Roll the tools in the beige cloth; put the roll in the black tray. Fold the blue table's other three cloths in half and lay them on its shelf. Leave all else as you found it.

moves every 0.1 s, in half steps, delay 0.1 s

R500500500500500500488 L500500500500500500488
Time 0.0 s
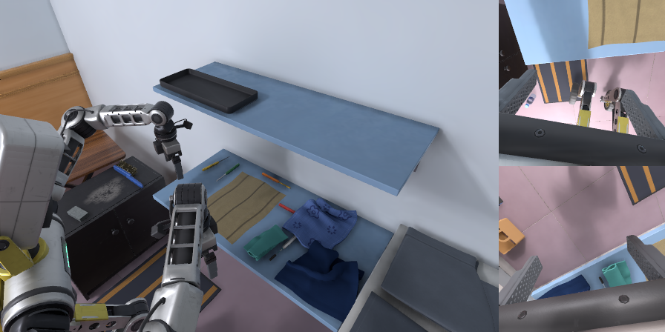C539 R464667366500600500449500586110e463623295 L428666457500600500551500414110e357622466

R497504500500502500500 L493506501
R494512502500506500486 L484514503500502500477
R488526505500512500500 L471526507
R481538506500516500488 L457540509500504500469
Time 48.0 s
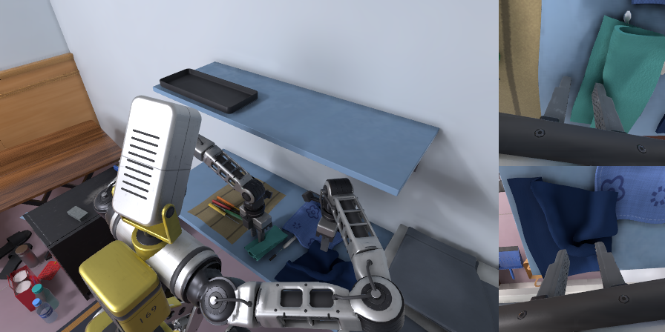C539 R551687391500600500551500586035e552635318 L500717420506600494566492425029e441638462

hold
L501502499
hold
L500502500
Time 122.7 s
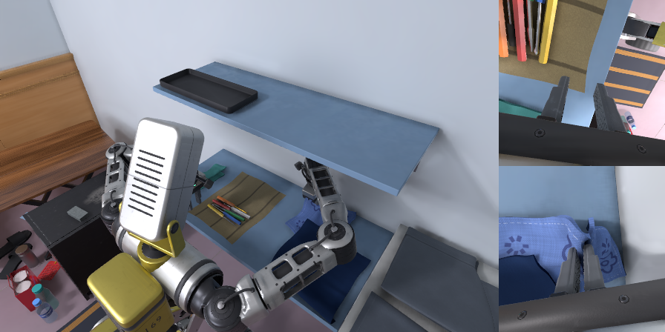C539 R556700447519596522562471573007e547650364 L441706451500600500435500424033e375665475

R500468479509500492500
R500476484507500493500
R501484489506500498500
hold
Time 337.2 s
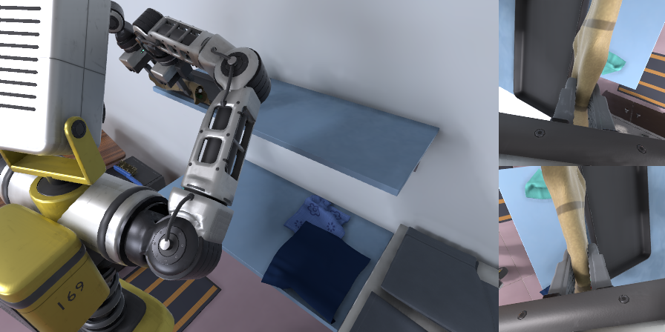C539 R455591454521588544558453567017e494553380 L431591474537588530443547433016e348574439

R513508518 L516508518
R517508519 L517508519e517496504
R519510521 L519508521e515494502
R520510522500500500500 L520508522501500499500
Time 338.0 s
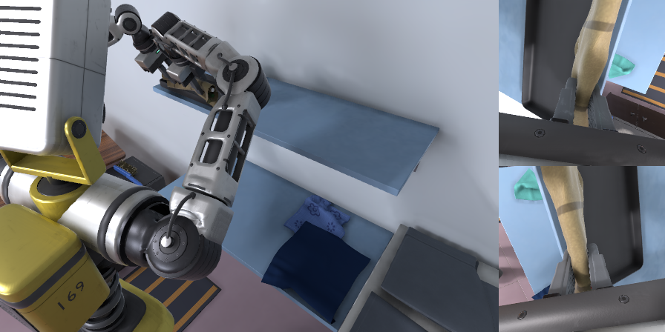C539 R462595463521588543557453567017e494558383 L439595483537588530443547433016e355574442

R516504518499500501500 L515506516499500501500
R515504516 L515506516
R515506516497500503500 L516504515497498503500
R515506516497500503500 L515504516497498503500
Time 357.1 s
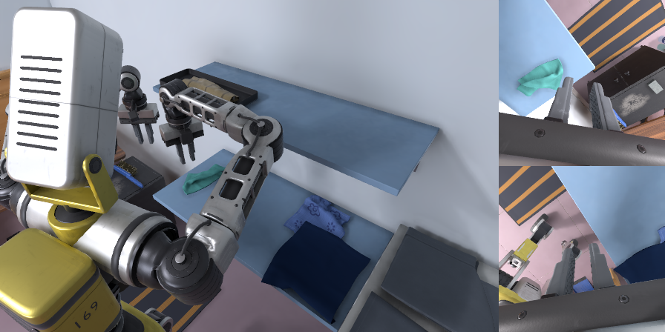C539 R448640433500600500587499549020e503591387 L409640459500600500400500501024e342599439

R500542500e500542500 L500540500e500542500
R500540500e500542500 L500540500e500542500
R500542500e500542500 L500542500e500542500
R500540500e500540500 L500540500e500542500
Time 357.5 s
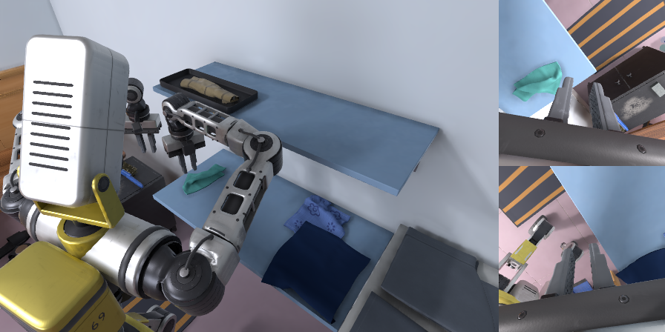C539 R448649433500600500587499549020e503600387 L409649459500600500400500501024e342608439

R500540500e500540500 L500542500e500542500
R500540500e500540500 L500540500e500540500
R500538500e500540500 L500538500e500538500
R500540500e500540500 L500540500e500540500
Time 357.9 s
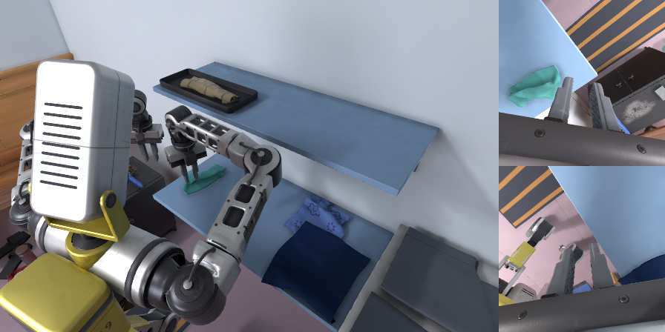C539 R448658433500600500587499549020e503609387 L409658459500600500400500501024e342618439

R500540500e500540500 L500540500e500540500
R500538500e500538500 L500538500e500538500
R500536500e500538500 L500536500e500536500
R500538500e500538500 L500540500e500538500
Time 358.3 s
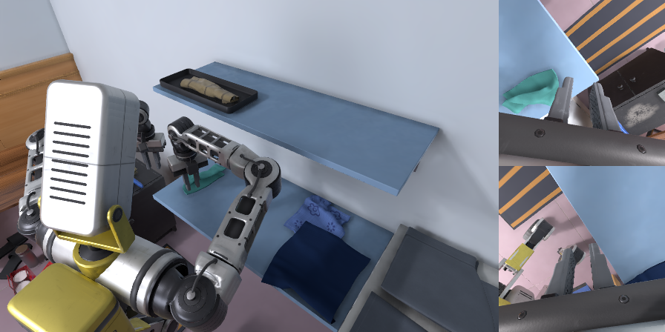C539 R448667433500600500587499549020e503618387 L409667459500600500400500501024e342626439

R500538500e500538500 L500538500e500538500
R500538500e500538500 L500538500e500538500
R500540500e500538500 L500538500e500540500
R500540500e500538500 L500538500e500540500
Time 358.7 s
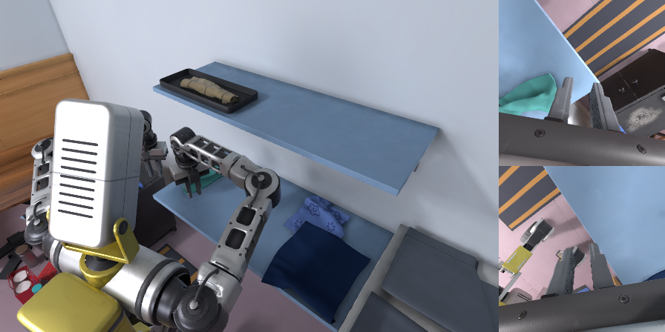C539 R448676433500600500587499549020e503627387 L410676459500600500400500501024e342635439

R500536500e500538500 L500536500e500538500
R500536500e500538500 L500538500e500538500
R500538500e500538500 L500538500e500538500
R500538500e500538500 L500538500e500538500
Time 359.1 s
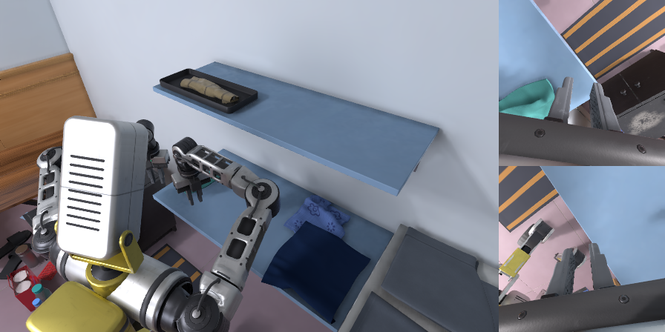C539 R448684433500600500587499549020e503635387 L410684459500600500400500501024e342643439

R500536500e500538500 L500538500e500536500
R500536500e499536501 L500536500e500536500
R500532500e497534500 L500530500e500534500
R500524500e497530500 L500524500e501530499
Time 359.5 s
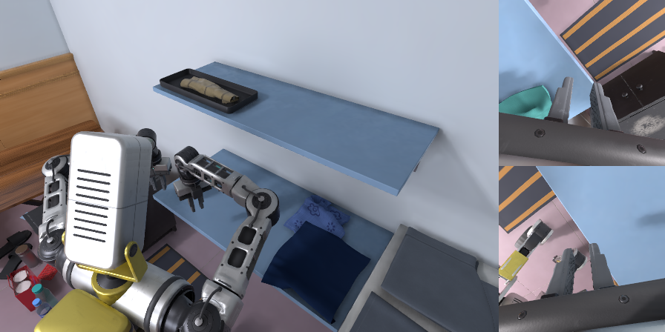C539 R448692433500600500587499549020e503644387 L409692459500600500400500501024e342652439

R500514500e497520500 L500516500e500520500
R500506500 Le500508500
hold
hold
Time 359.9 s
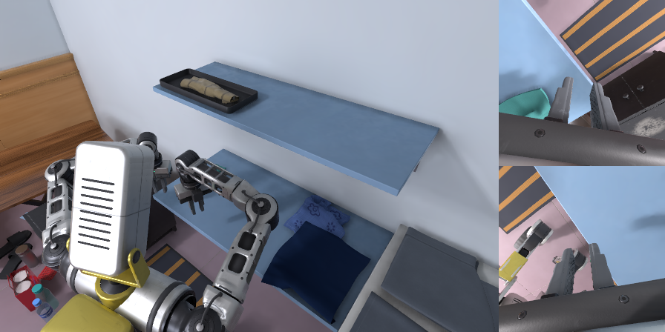C539 R448695433500600501587499549020e503648386 L409695459500600500400500501024e342656439

hold
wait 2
B505500508
B516500524
R499502501 B528501541
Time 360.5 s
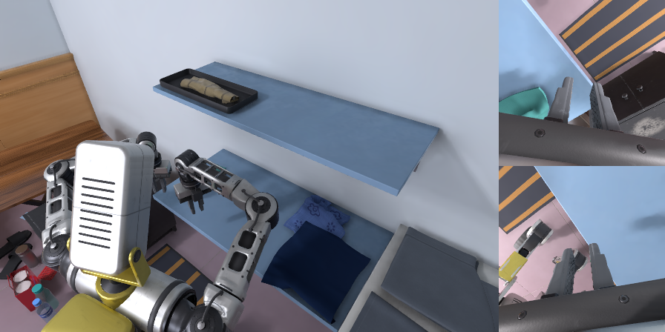C539 R447695434500600501586499551020e503648388 L408695460500600500400500499024e342656439

L499502501 B536502552
R497502503 B538502556
R499500501 B534501550
L500500500 B525501537
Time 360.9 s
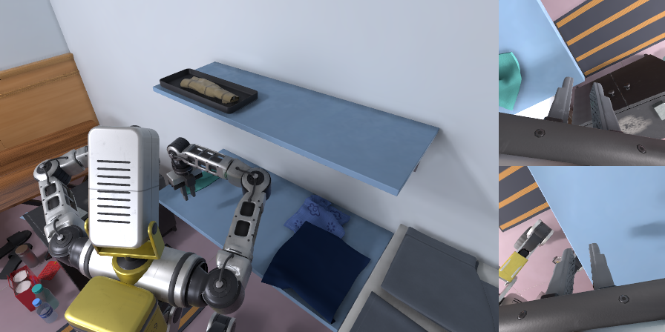C539 R436695453500600500577500564020e499648413 L394695472500600500401500483024e333656440

B513501518
L501500499
R503500497
hold
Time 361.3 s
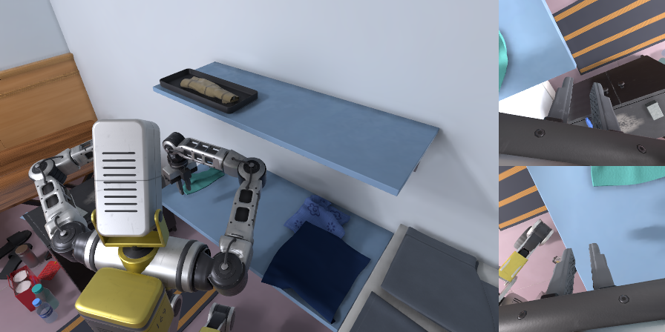C539 R433695458500600500574499568020e496648426 L390695475500600500402500478024e328656441

hold
R499500501
hold
R500500500
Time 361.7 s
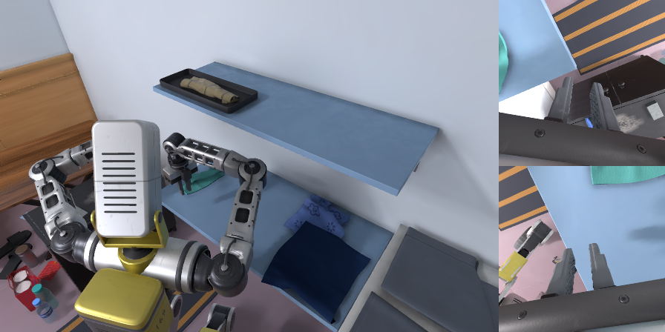C539 R433695458500600501574499567020e497648425 L390695475500600500402500478024e329656441

hold
hold
R500502503 L509504510500502500500
R502506506 L520508522500506500500
R504510510501500501500 L534514539500508500500
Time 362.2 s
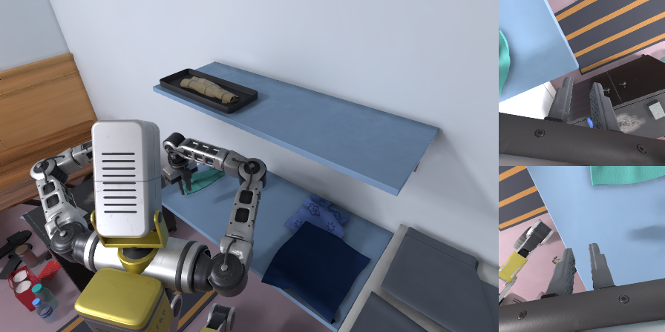C539 R433695458500600501574499567020e497648425 L391695477500600500402500480024e329656441

R505512514503500503500 L548518551500512500500
R506514516503500503500 L556522560500514500500
R505516517501500504500 L558524563501514499500
R505516517501500504500 L556524560501514499500
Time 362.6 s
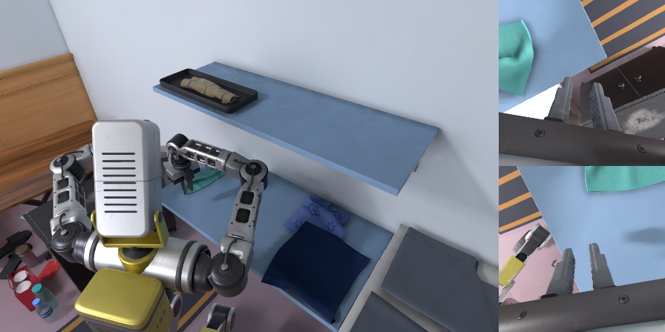C539 R434698461498600502574500567020e498650426 L402700488500600499401500489024e341657448

R503516516503500503500 L552524556501514499500e569500524
R500516516503500503500 L545524548503512497500
R500516516503500503500 L541524541507510496497
R500516516504500504500 L539528538507510496500
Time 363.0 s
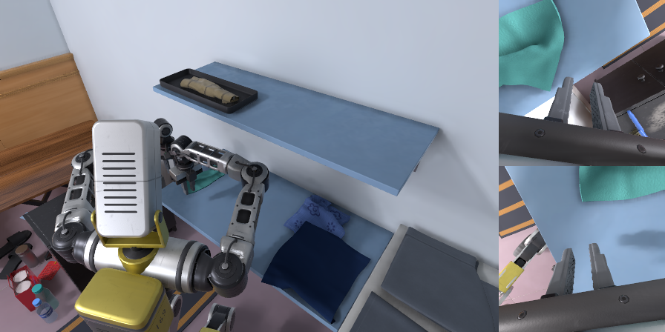C539 R435702465496600503574501567020e499652426 L413705500501600500400501498024e356658454

R499516517 L539528535507510496500
R498514515503500503500 L536526529506508495500
R496512514503500503500 L530524525506506495500
R498510510503500503500 L523518520506506498500
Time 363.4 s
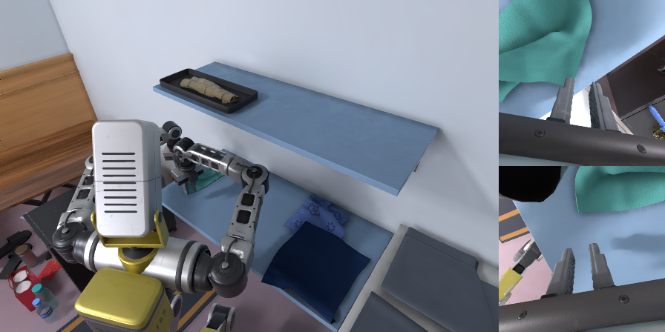C539 R434705469493600506574501568020e499655426 L421711507504600505400504505021e365662456

R500508506 L516512512
R500504503 L508504506501502499500
L501502501
hold
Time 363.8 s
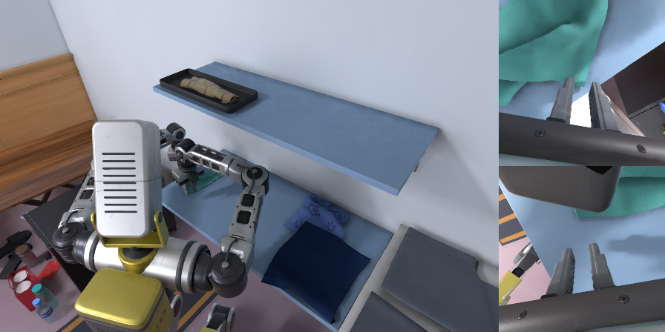C539 R434706470492599506574502568020e499656427 L424713509505600506400505508021e369663456

hold
L500504500
L500508500
L503514500
L503518500
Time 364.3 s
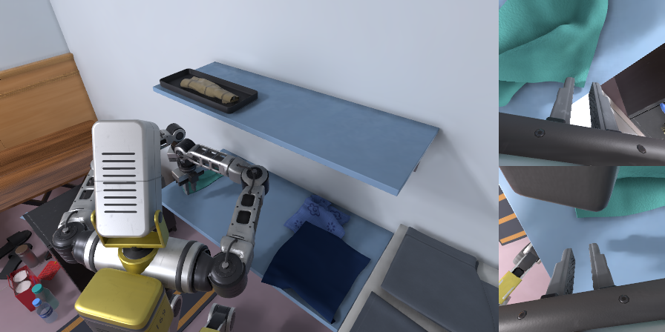C539 R434706470492599507574502568020e499656427 L424714509506600506400505508021e368664456

L503516500501498499500
L501510499
L500506500500500500500
hold
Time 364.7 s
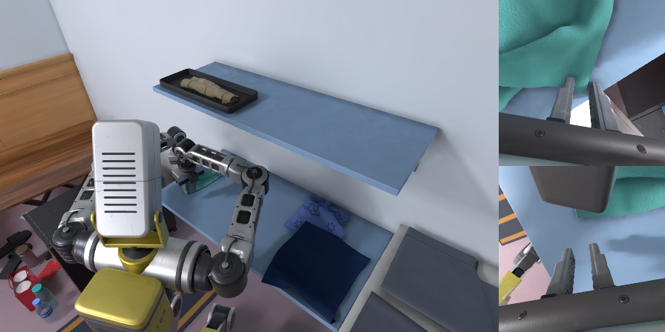C539 R434706470492599507574501568020e499656427 L424717509506600507400506507021e368665456

hold
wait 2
L501502499
hold
L500502500
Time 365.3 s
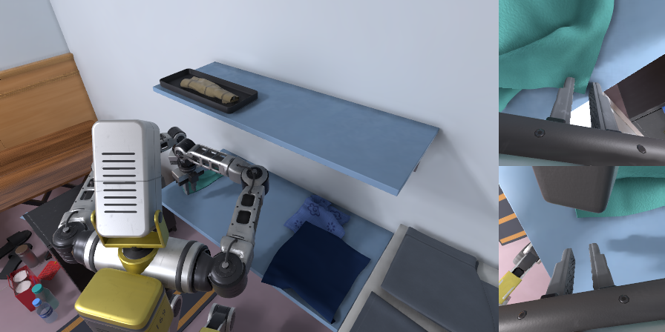C539 R434706470492599507574501568020e499656427 L425718509506600507400505507021e368666456

L500504500
hold
L500504500500500500494
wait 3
L499506501500500500495
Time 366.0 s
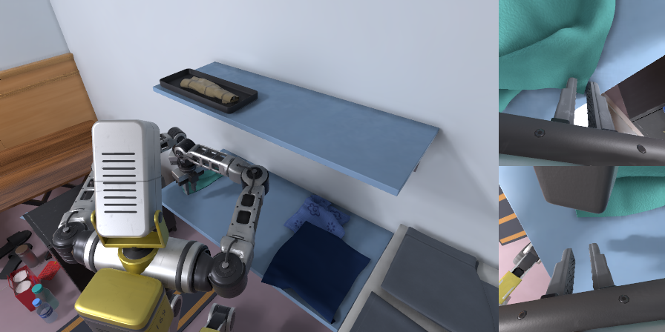C539 R434706470492599507574501568020e499656427 L425718509506600507400506508015e368666456

hold
hold
hold
L500506500499500501496
L500506500499500501504
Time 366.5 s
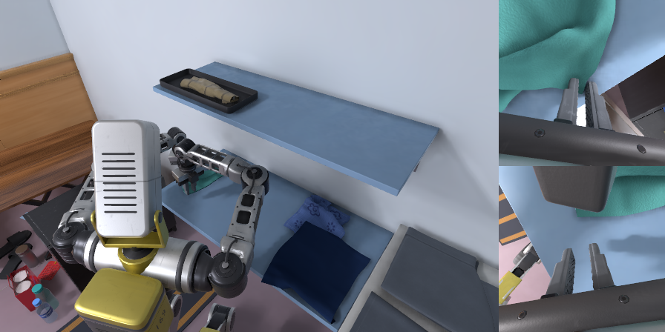C539 R434706470492599507574501568020e499656427 L425718509506600507400506508011e368666456

hold
hold
L499506501501500501495
hold
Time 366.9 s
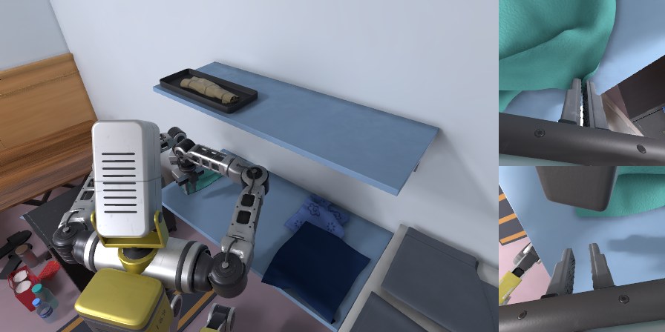C539 R434706470492599507574501568020e499656427 L425718509506600507400506508005e369666456

hold
hold
hold
L497508500
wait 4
L497500500499496501500
L493496498496492501500
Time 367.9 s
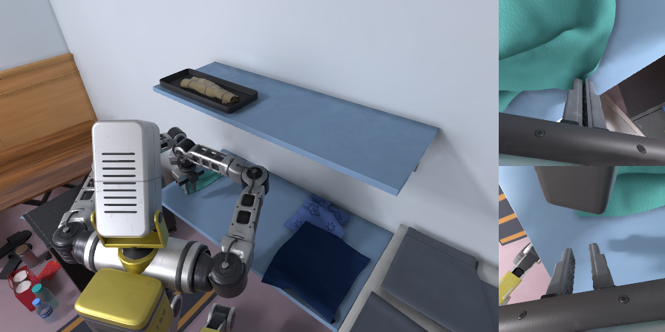C539 R434706470492599507574501568020e499656427 L425718509506600507400505507003e368666456

L490492498494488502500
L489484499494484502500
L486482499494482502500
L482486497494480502500
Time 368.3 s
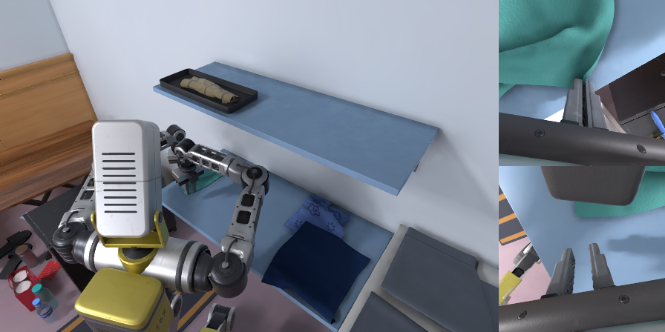C539 R434706470492599507574502568020e499656427 L422715509504600504400504497003e369665456

L478488496494476500500
L472488495494474500500
L469488492492472499500
L471490491492472499500
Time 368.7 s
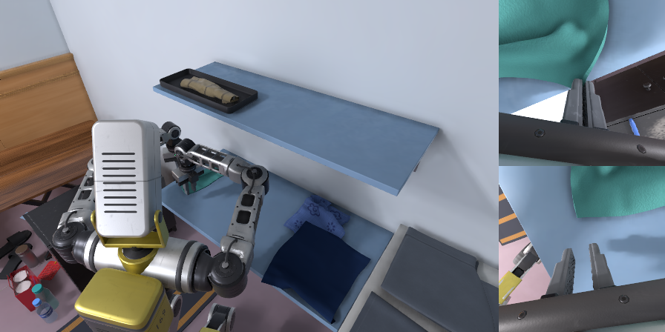C539 R434706470492599507574501568020e499656427 L417713508503600500402503479003e366664456

L472494490494472500500
L475498487494470500500
L475502484494468500500
L476502481494468500500e466496492
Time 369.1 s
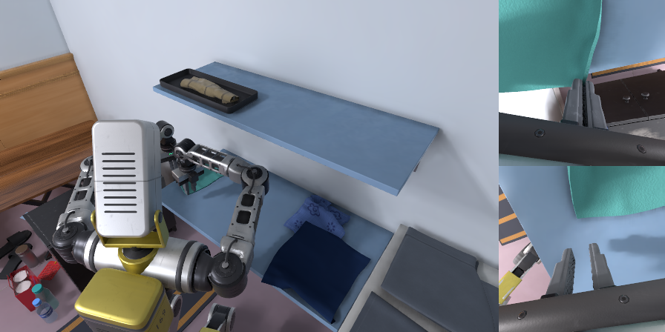C539 R434706470492599507574502568020e499656427 L411711505504600496410502457003e360664455

L474502480496468498500
L476500481497470500500
L482500486497478500500
L489502491497486500500
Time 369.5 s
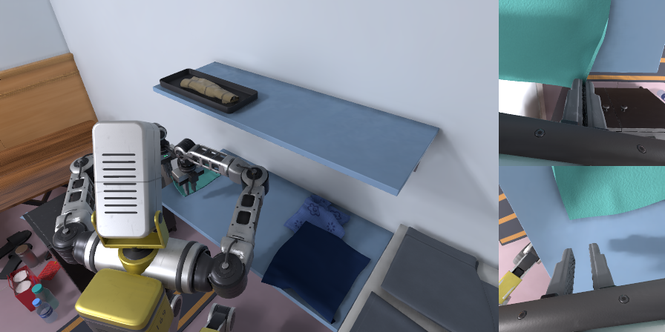C539 R434706470492599507574502568020e499656427 L406712501506600495422501437003e352664453

R500500500 L496502496497492500500
L499500499
hold
hold
R491504505503498500500
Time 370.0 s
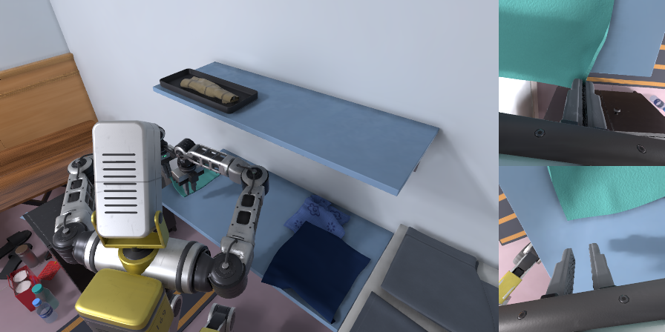C539 R434706470492599507574502568020e499656427 L405712500507600493425500433003e350664453

R482510510503494500500 L497502500499498499500
R475518517501492501500 L497504500499496496500
R470524521503492503500 L497504500498496494500
R471524518504494502500 L496504498
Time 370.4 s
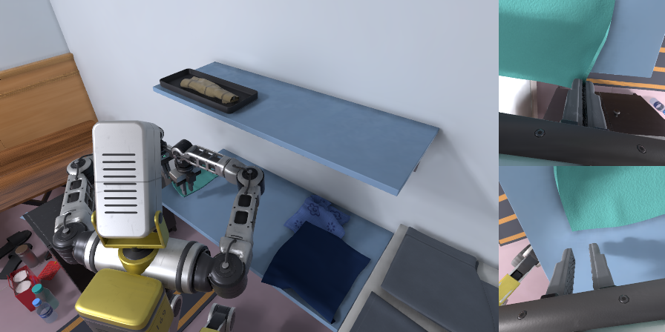C539 R430709473491599508571501571020e495657428 L404712500509599493427501432003e350664453

R474522515504496502500 L496504498497498497500
R482520510 L497504497499496499500
R488520508 L497504497
R491518505 L497504497500498500500
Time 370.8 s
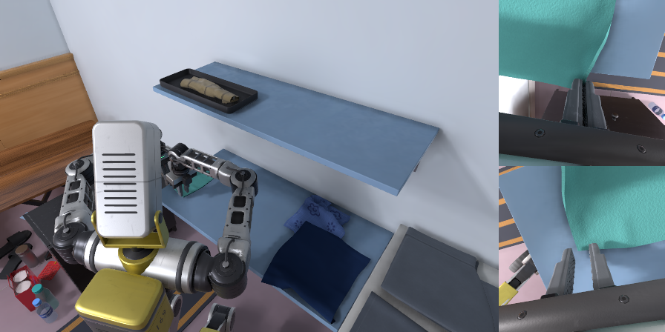C539 R425714476490599509569500573020e490660429 L403713500510599492428502431003e348665452

R494516505 L495504497
R497512503
R499508501 L499502499
R499504501
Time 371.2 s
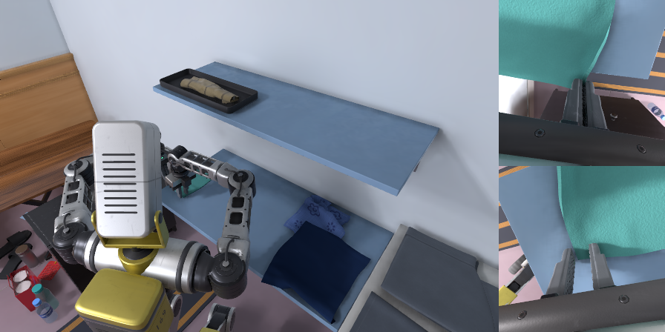C539 R424717476490599509569500573020e488662429 L403714499511599492428502430003e347666452

hold
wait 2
R500502500
R500504500
R500506500
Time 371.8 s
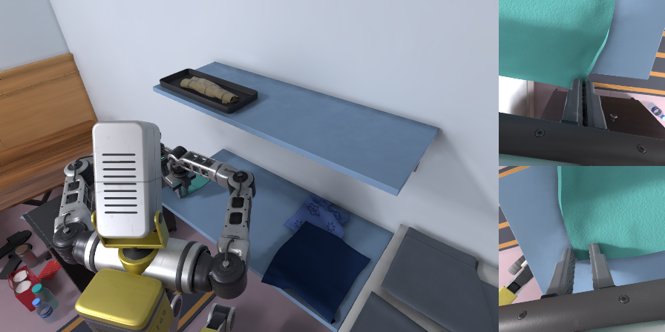C539 R423717477490599510569500573020e488663429 L403714499511599492428502430003e347666452

R500506500
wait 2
R500506500500498500494
hold
R500504500
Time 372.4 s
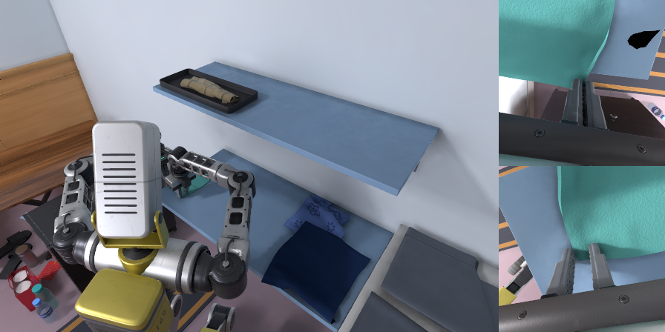C539 R424718477490599510568500573019e488663429 L403714499511599492428502430003e347666452

hold
R499504499497500500495
hold
R500506500
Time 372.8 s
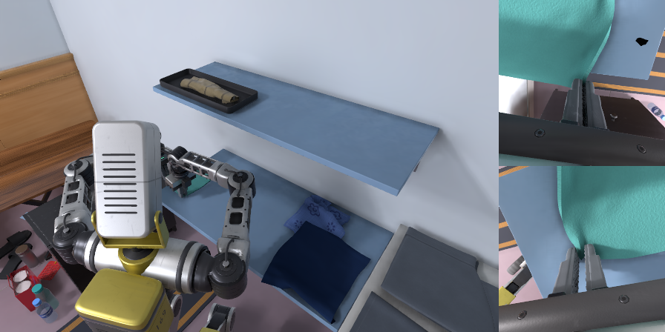C539 R424718477490599510568500573010e488663429 L403714499511599492428502430003e347666452

hold
R500504500500500500497
hold
R499506499
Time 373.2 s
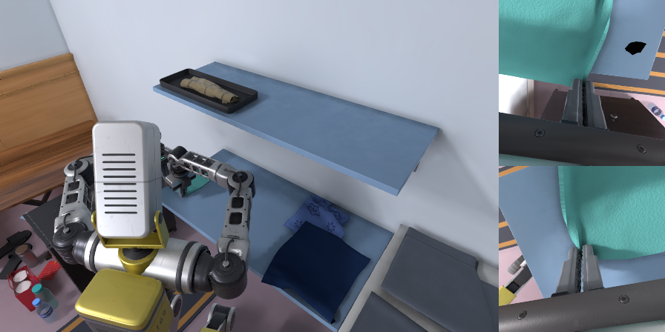C539 R424718477490599510568500573005e488663429 L403714499511599492428502430003e347666452

hold
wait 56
R502502493 L502500493
R507498486 L504500486
R510494478 L506500479
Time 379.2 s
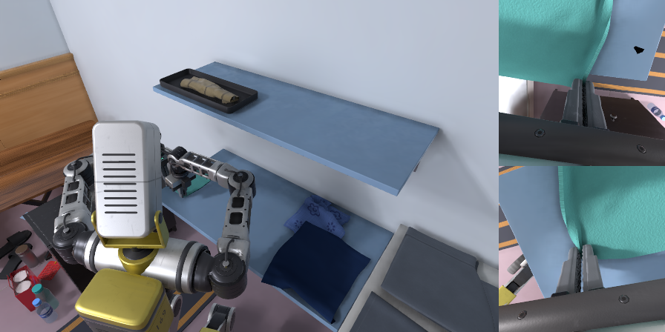C539 R424718476490599510568500573005e488663429 L403714498511599492428502430003e347666452

R512492474 L507498472
R512492474 L506498471
R509492474 L505500472499498501500
R506494471 L500502470499496501500
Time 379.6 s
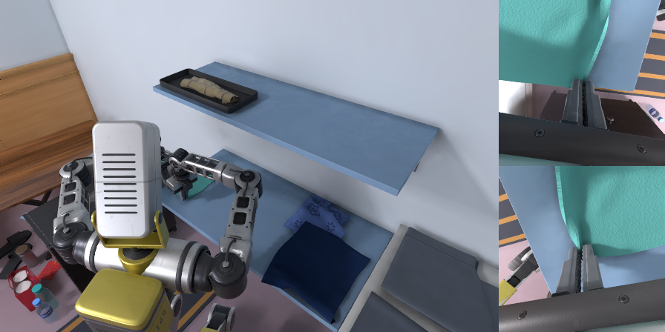C539 R426716470490599510568500573005e493661428 L404714492510599492429502430003e344666451

R503496468497500500500 L498502467499496501500
R500498470496498498500 L495502467500494503500
R500498473 L495502470500494503500
R500498479 L496502477500496503500e490492495
